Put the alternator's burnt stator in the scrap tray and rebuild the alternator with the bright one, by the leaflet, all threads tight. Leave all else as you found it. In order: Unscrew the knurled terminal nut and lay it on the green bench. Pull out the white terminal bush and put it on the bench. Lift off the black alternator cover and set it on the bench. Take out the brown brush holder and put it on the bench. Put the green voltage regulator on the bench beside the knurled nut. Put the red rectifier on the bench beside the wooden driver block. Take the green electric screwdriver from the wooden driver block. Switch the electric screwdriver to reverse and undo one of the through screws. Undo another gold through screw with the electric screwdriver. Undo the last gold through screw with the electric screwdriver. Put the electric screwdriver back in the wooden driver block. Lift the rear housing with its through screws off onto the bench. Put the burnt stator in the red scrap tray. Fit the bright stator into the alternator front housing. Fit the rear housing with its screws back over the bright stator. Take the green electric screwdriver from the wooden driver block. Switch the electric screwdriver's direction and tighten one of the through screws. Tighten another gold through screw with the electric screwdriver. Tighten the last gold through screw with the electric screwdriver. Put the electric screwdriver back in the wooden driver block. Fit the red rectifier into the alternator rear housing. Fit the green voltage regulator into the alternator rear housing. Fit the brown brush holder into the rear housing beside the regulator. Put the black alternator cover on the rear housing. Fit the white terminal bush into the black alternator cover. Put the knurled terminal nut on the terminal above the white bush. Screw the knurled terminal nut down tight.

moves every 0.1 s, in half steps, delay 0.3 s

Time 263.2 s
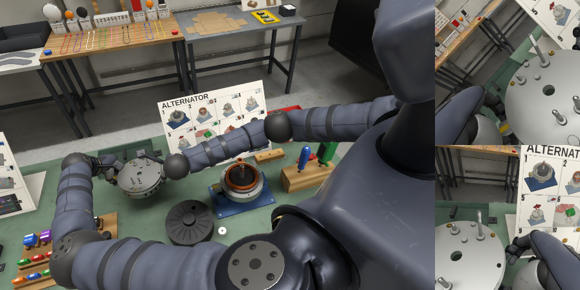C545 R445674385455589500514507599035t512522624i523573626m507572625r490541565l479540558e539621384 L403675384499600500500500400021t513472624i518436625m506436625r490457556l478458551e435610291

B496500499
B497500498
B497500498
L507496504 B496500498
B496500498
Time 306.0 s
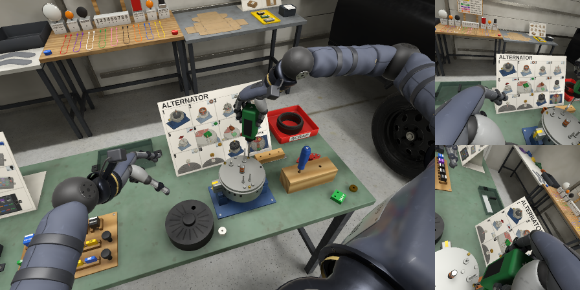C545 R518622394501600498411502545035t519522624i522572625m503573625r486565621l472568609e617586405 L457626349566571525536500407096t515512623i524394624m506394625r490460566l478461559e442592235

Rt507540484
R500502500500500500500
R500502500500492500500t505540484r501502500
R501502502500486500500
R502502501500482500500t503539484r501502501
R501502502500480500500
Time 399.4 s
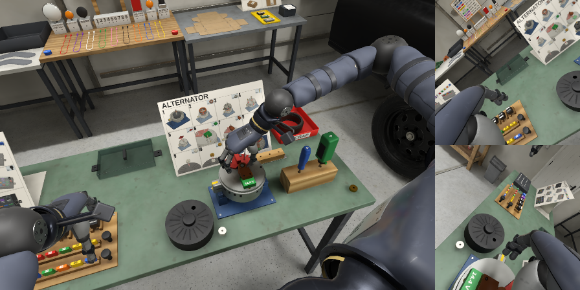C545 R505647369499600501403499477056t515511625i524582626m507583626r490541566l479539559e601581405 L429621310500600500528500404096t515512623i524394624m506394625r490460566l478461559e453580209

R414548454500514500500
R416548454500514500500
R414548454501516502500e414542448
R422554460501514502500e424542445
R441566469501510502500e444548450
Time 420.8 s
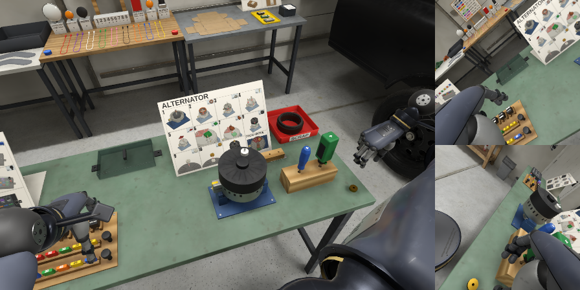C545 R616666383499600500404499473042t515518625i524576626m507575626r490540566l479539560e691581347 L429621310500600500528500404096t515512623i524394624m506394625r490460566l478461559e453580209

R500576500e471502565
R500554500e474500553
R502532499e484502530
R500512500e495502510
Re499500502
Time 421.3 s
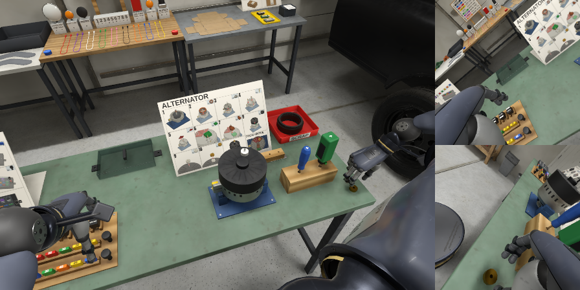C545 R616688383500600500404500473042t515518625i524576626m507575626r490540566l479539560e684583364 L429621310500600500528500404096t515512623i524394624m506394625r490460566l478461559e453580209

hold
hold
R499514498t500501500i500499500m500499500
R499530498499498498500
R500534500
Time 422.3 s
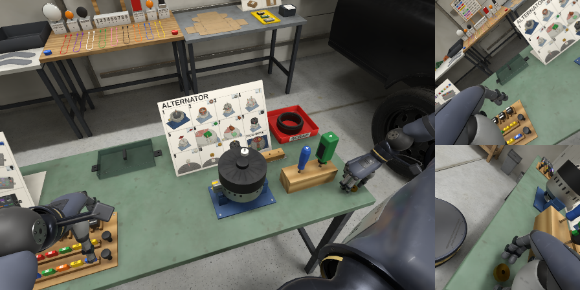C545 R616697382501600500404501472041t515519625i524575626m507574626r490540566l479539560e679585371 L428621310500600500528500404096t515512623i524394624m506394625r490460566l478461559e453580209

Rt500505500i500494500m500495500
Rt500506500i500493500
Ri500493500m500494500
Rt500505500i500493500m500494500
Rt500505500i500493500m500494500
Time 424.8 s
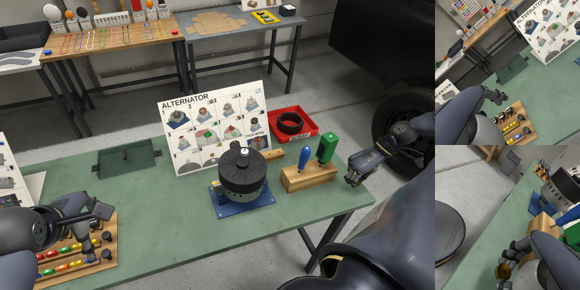C545 R616683382500600501404500472018t514528625i525562627m506561625r490541557l479541551e685580361 L429621310500600500528500404096t515512623i524394624m506394625r490460566l478461559e453580210

R498392501t505530489
R498392501i497481493
R494394500
R479396500498502501500
R459404503498506501500e501508502
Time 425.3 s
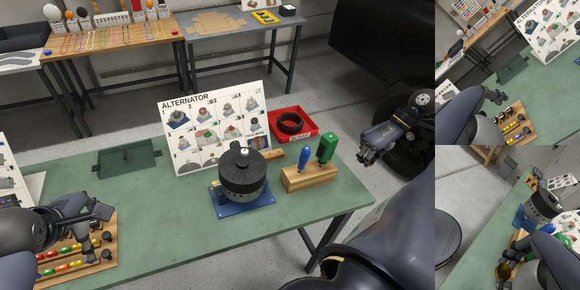C545 R616654383500600500404500472017t514529625i524562626m506561625r490543556l478541551e692574344 L429621310500600500528500404096t515512623i524394624m506394625r490460566l478461559e453580210

R431428507498510501500
R409456508498514501500
R396484509498516501500
R393504510499516502500
R392514508499516502500
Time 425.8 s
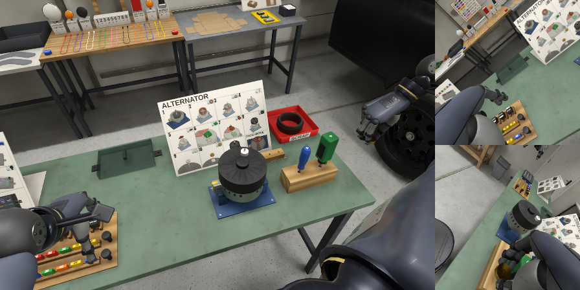C545 R602632383501600500402501479017t514528625i525562626m506561625r490543556l478541551e690575349 L429621310500600500528500404096t515512623i524394624m506394625r490460566l478461559e453580209

R392516508501516502500
R392518508500516500500
R392518508500516500500
R392518508501516502500
R392518508501518502500e401532574
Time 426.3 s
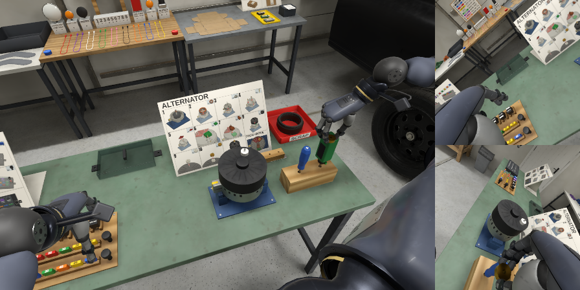C545 R573635386500600499400500494017t514528625i525562626m506561625r490543556l478541551e675583377 L429621310500600500528500404096t515512623i524394624m506394625r490460566l478461559e453580210

R392518508500518500500e395526568
R392518508500516500500
R395518510501516502500
R395518510501516502500
R400518508500516500500
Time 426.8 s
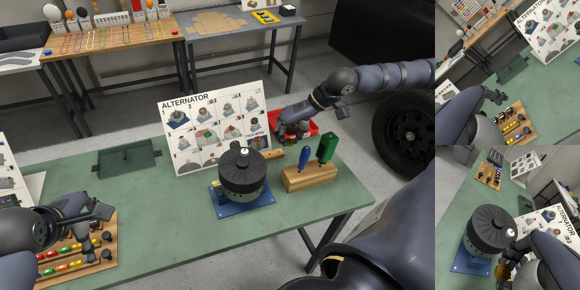C545 R543640388500600498400500509017t514528625i525562626m506561625r490543556l478541551e647591397 L429621310500600500528500404096t515512623i524394624m506394625r490460566l478461559e453580209

R409518508500514500500
R429514508502512499500t506530489
R454510505502508499500
R480504504
R496502501
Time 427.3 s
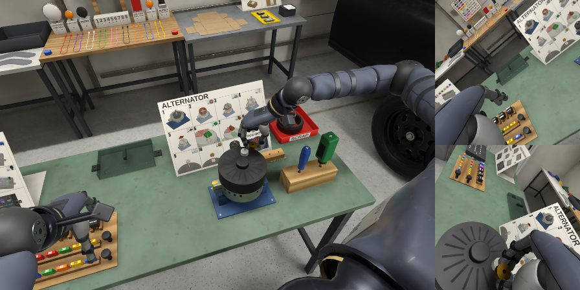C545 R518644391499600497403500523017t514528625i525562626m506560625r490543556l478541551e621598403 L428621310500600500528500404096t515512623i524394624m506394625r490460566l478461559e453580209

R502500501501500502500
hold
hold
R501506504498500499500
R502514508494500500500
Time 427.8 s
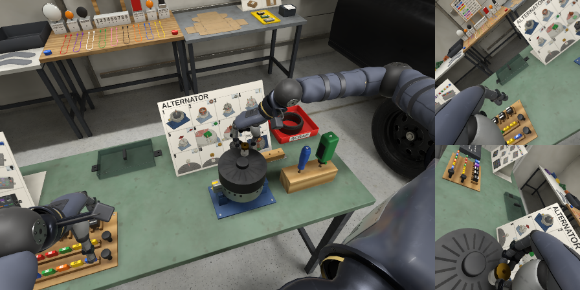C545 R515644391499600498403499524017t515528625i525562626m506560625r490543556l478541551e618599403 L429621310500600500528500404096t515512623i524394624m506394625r490460566l478461559e453580209

R502518506
R501518504
R500510500
hold
hold
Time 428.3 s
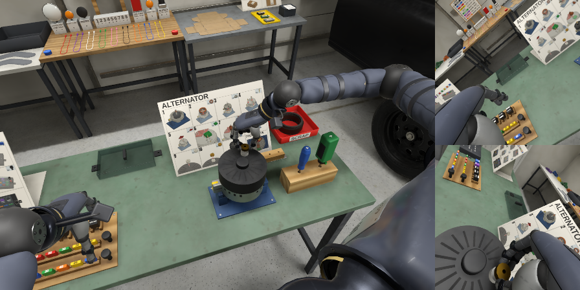C545 R515648392499600495403500524017t515528625i525562626m506560625r490543556l478541551e619600403 L429621310500600500528500404096t515512623i524394624m506394625r490460566l478461559e453580209

hold
R502504499499542498500e488524495
R502504499499586498500
R502504499500604500500 L500500500
R499504498502602499500
R499502498502568499500
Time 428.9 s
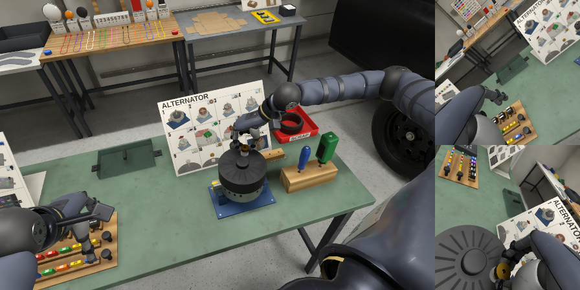C545 R515648392498600495410501544017t515528625i525562626m506560625r490543556l478541551e616604402 L429621310500600500528500404096t515512623i524394624m506394625r490460566l478461559e453580209

R498502499500526500500
hold
R500502500
Rt505525491i497485494m500492496
Rt502510498i499494498m500497499
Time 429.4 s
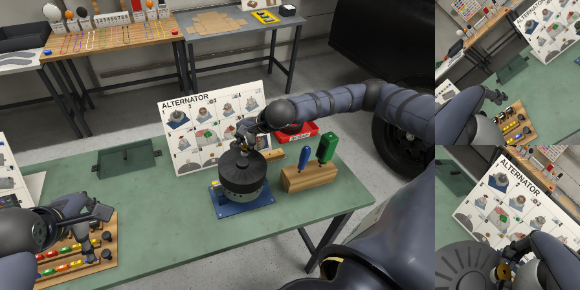C545 R515648392495600497450500587017t513528625i525561626m506560625r490543556l478541551e606609400 L429621310500600500528500404096t515512623i524394624m506394625r490460566l478461559e453580210

Rt500499500i500501500m500501500
Rt500498500i500502500m500502500
Rt500497500i500503500m500503500
Rt500497500i500504500m500504500
Rt501491499i499512499m500511500r500499502l501498502
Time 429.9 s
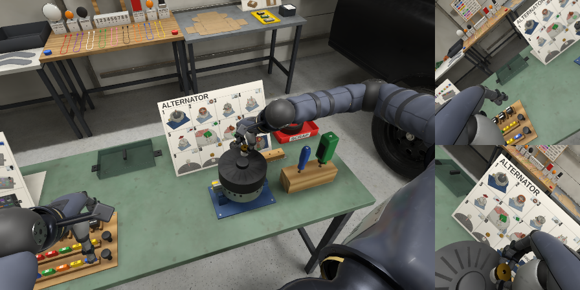C545 R515648392495600497450500587020t513526625i525562626m506562625r490543556l478541551e606609400 L429621310500600500528500404096t515512623i524394624m506394625r490460566l478461559e453580210

Rt501493499m500510500r500498506l500498505
Rt501496499i499507499r500498504l500499504
Rt501500500r500497504l500499503
R500500500m500501500r500498504l500500502
hold
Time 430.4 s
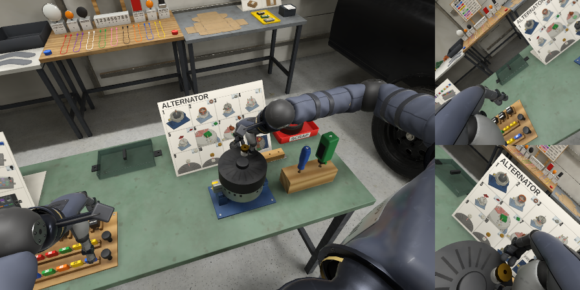C545 R515648392496600497450500587040t514518624i524574625m506573625r490541560l478539554e606609400 L428621310500600500528500404096t515512623i524394624m506394625r490460566l478461559e453580209

Rl501500502
R494500508503500495500r500501501
R487500514506500492500r500501501l500500502
R477500513506498492500r500501501l500500502
R467498509503494497500r500501501
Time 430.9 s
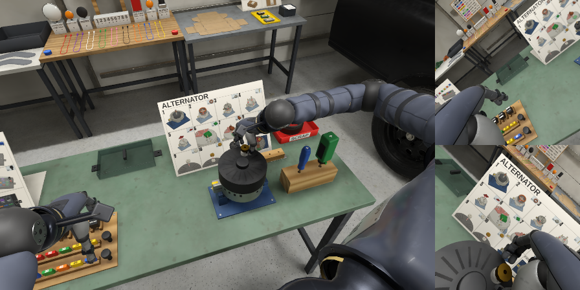C545 R515648392496600497450500587041t515519624i524575625m507574625r490539564l479539557e605609400 L429621310500600500528500404096t515512623i524394624m506394625r490460566l478461559e453580210

R463498515500492500500t502506500r500500501
R468500526500492500500t502509500
R482500539501490502500t500511499
R503500547501490502500t498511499
R528500532501492502500t497507499e540488509
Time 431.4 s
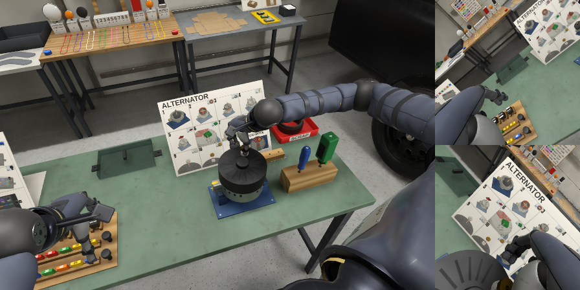C545 R508648395501600500446501584047t516512625i524575625m507574625r490540566l479539559e598607400 L429621309500600500528500404096t515512623i524394624m506394625r490460566l478461559e453580209

R542500507501492502500t499500500
R537498483500490500500t500496500
R520500467500490500500
R502502462500492500500t501494501
R491502463499492498500t503493501
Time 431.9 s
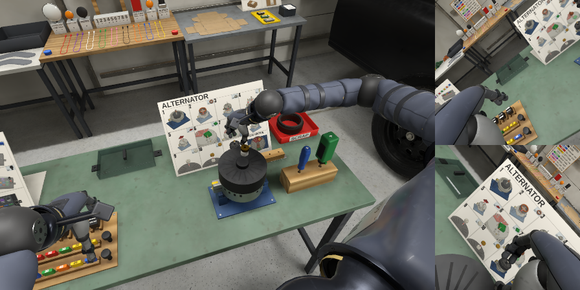C545 R513648402500600500439500579036t515523624i524575625m507574625r490540566l479539560e607606402 L429621310500600500528500404096t515512623i524394624m506394625r490460566l478461559e453580210

R479502471499490498500t504494501
R467500480500490500500t507497501
R460500497501492502500t509502501
R458500512501492502500t508508500
R472500533500492500500t505512500
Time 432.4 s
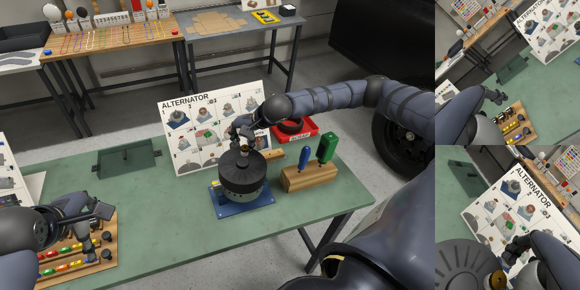C545 R512648394501600500432500574047t510513624i524575625m507574625r490540566l479539560e605607401 L429621310500600500528500404096t515512623i524394624m506394625r490460566l478461559e453580210

R492500546500492500500t501512499
R519500536501492502500t498507499
R539498514499492502500t496502500
R539498491500492500500t496498500e539492505
R528500473500490500500t496495501
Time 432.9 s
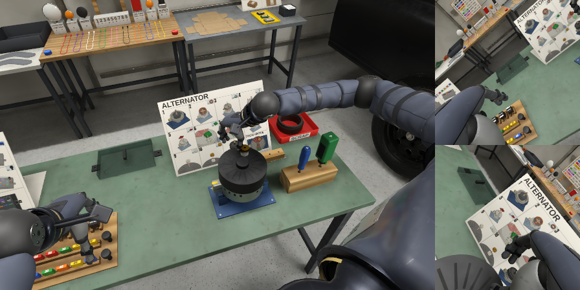C545 R506649400501600500427500568039t520521624i524575625m507574625r490540566l479539560e605606401 L428621310501600500528500404096t515512623i524394624m506394625r490460566l478461559e453580209

R510502464500490500500t498492501
R497502461500490500500t500491501
R484502465498490501500t504491501
R471500473498492501500t508495501
R461500486500492500500t510500500
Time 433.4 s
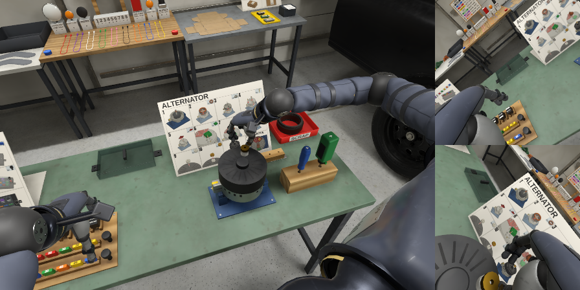C545 R513648397500600501421499562037t509523624i524575625m507574625r490540566l479539560e611605402 L429621310500600500528500404096t515512623i524394624m506394625r490460566l478461559e453580210

R455500503500492500500t510506500
R464498525500492500500t507511500
R482498545500492500500t502513500
R512500540501492502500t498510499
R536500523501492502500t496505499
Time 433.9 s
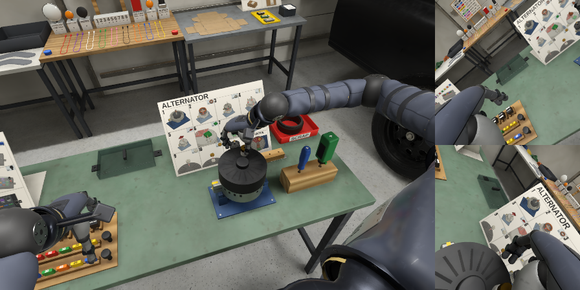C545 R506649393500600500416500555049t519510625i524575625m507574625r490540566l479539560e604605401 L429621309500600500528500404096t515512623i524394624m506394625r490460566l478461559e453580209

R541500499500490500500t496500500e541490505
R533500478500490500500t496496501
R519502465500492500500t497492501
R505502461500492500500t500490501
R489502463498490501500t504491501
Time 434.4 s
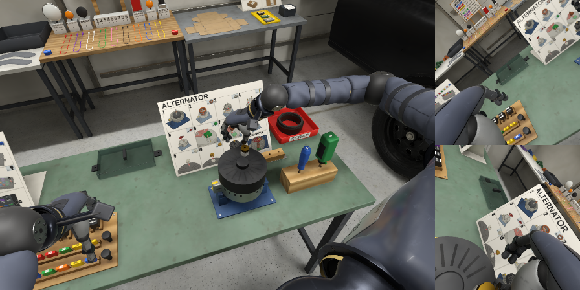C545 R511648399500600500412500548032t516527623i524575625m507574625r490540566l479539560e612603402 L429621310500600500528500404096t515512623i524394624m506394625r490460566l478461559e453580210

R475500470498490501500t507495501
R463498481500492500500t509500501
R457498494500492500500t509505501
R459500518500492500500t507511500
R472500539500492500500t502514500
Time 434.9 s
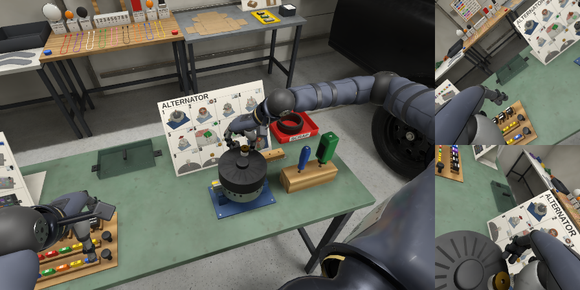C545 R510649392500600500408500540050t511509624i524575625m507574625r490540566l479539560e610604402 L429621310500600500528500404096t515512623i524394624m506394625r490460566l478461559e453580210

R500500542501492502500t497513499
R530500533501492502500t494508499
R542500509500490500500t495501500
R538500487500490500500t496496500
R527500469500492500500t497492501
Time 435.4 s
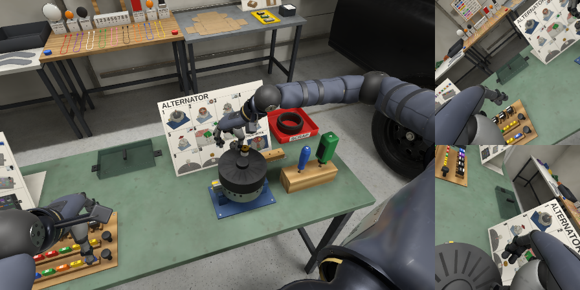C545 R505649397500600500405500533036t520523624i524575625m507574625r490540566l479539560e609603402 L428621310501600500528500404096t515512623i524394624m506394625r490460566l478461559e453580209

R517500464500492500500t500491501e515498500
R509500473t503492501e509494502
R502500485t506496501
Rt506499500
Rt502501500
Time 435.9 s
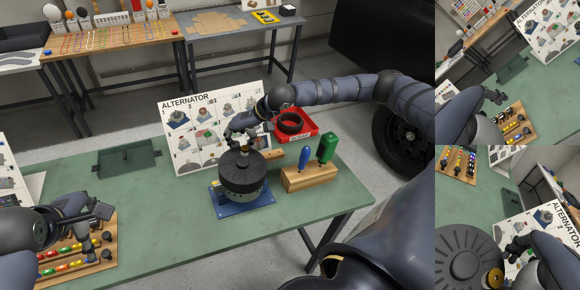C545 R513649394500600501403500525041t510519624i524575625m507574625r490540566l479539560e616603402 L429621310500600500528500404096t515512623i524394624m506394625r490460566l478461559e453580210

Rt500503500
hold
R494500495500498500500t499504500
R482500487
R468500484t500505499
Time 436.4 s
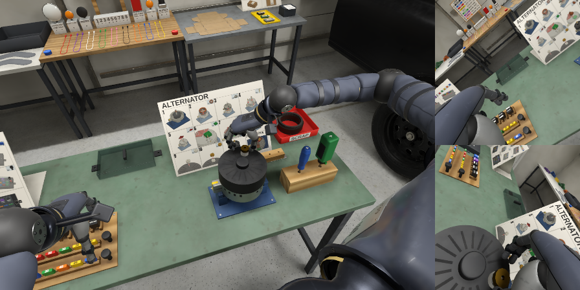C545 R513649392500600500403500525043t516516625i524575625m507574625r490540566l479539560e615603402 L429621310500600500528500404096t515512623i524394624m506394625r490460566l478461559e453580209

R459500489t502508499
R456500506t503513499
R461500530t500516499
R482500545t496513498
R517500543t496505499
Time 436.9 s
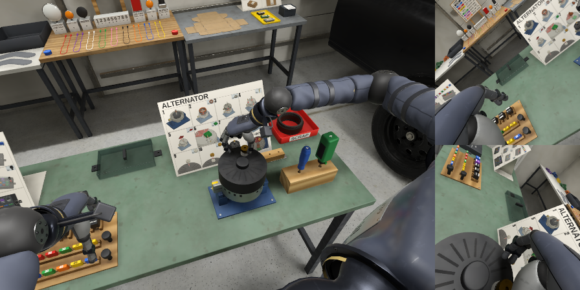C545 R507649390500600500403500524049t517511625i524575625m507574625r490540566l479539560e608604402 L429621310500600500528500404096t515512623i524394624m506394625r490460566l478461559e453580209

R538498524t499497500
R541498499t500494501
R532498480t500494501
R518500470t501494501
R505502465t503494501
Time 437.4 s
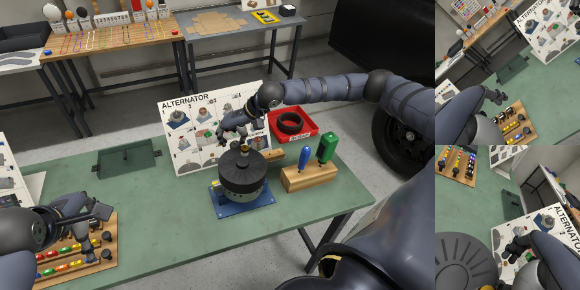C545 R508649398500600500403500524035t515524623i524575625m507574625r490540566l479539560e612603402 L429621310500600500528500404096t515512623i524394624m506394625r490460566l478461559e453580210

R490502465t507496501
R475500472t509500501
R461500482t510505501e463498500
R456500500t508510500
R460500526t504514499
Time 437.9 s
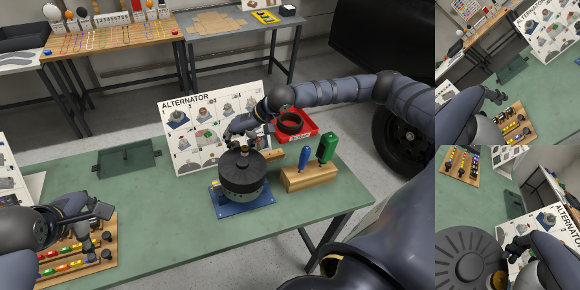C545 R511649392500600501403500524048t510511624i524575625m507574625r490540566l479539560e612604402 L429621310500600500528500404096t515512623i524394624m506394625r490460566l478461559e453580210

R481500543t498514499
R515500544t495509499
R538500524t495500500
R541498499t496497500
R534500480t497494500
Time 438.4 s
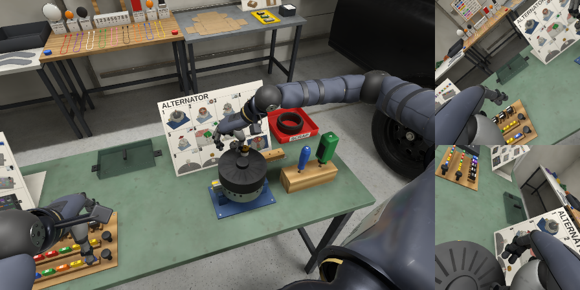C545 R503649396501600500403501524037t520522624i524575625m507574625r490540566l479539560e608603402 L428621310501600500528500404096t515512623i524394624m506394625r490460566l478461559e453580209

R522502469t500492501
R514502469t503492501
R507500479
Rt506499500
Rt502501500
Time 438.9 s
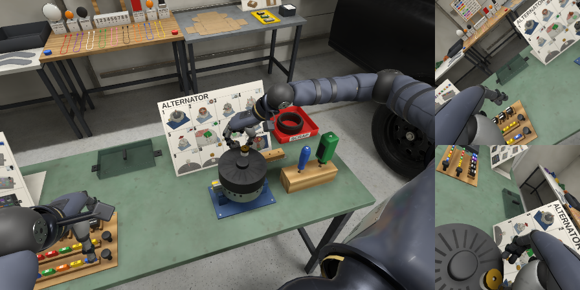C545 R512649394500600501403500524041t510519624i524575625m507574625r490540566l479539560e616603402 L428621310500600500528500404096t515512623i524394624m506394625r490460566l478461559e453580210

R498500501t500503500
hold
R500500500t499504500
R508498498
R517498495500498500500t499504500
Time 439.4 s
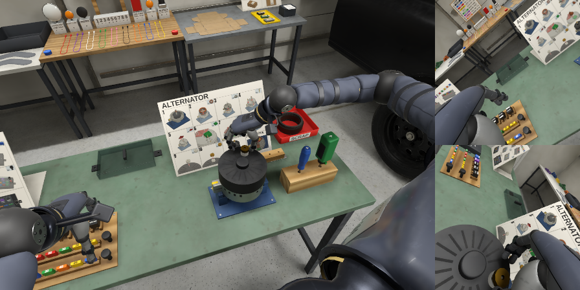C545 R513649393500600500403500524043t515516625i524575625m507574625r490540566l479539560e616603402 L429621310500600500528500404096t515512623i524394624m506394625r490460566l478461559e453580209

R513500496500482500500
R506500498500460500500t501500500e509482504
R501500502500440500500t500499500
R501500502498428501500
R500500500498420501500
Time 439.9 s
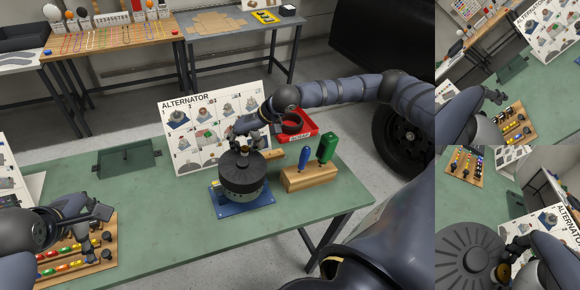C545 R515649392500600501401500514039t515520625i524575625m507574625r490540566l479539560e618602403 L429621310500600500528500404096t515512623i524394624m506394625r490460566l478461559e453580209

R498500501500416500500
R499500498500412500500
R500500500500406500500e430502497
R500500500500402500500
R499500498500400500500
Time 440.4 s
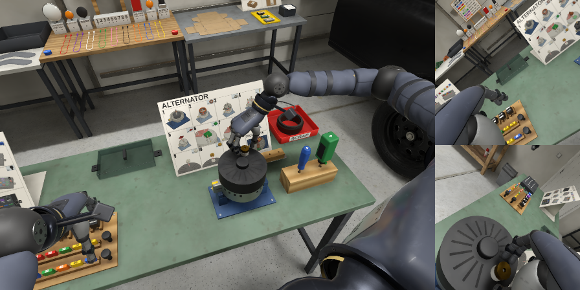C545 R515649392500600500416501446040t515519625i524575625m507574625r490540566l479539560e611602403 L429621310500600500528500404096t515512623i524394624m506394625r490460566l478461559e453580209

R499500498500398500500e399484483
R500500500502398499500e398472479
R500498500502404499500
R500500500501424498500
R501500502501446498500
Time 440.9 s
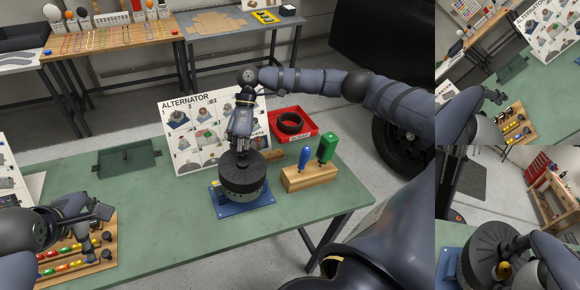C545 R515649392499600500493500400040t515519625i524575625m507574625r490540566l479539560e586599399 L428621310500600500528500404096t515512623i524394624m506394625r490460566l478461559e453580209

R502500501502472499500
hold
hold
hold
Rt500506500i500496500m500495500
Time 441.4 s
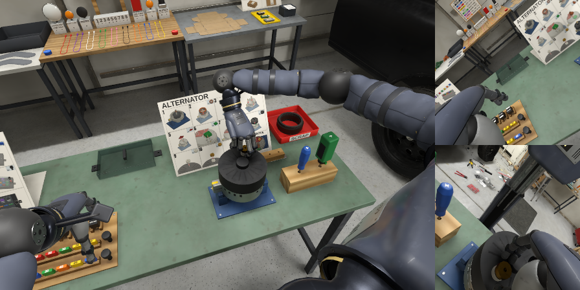C545 R515649392500600500544500410040t515519625i524575625m506574625r490540566l479539560e576597395 L428621310500600500528500404096t515512623i524394624m506394625r490460566l478461559e453580209

hold
Ri500496500m500495500
Rt500505500i500496500m500495500
Rt500505500i500496500m500495500
R500500500t500505500i500496500m500495500
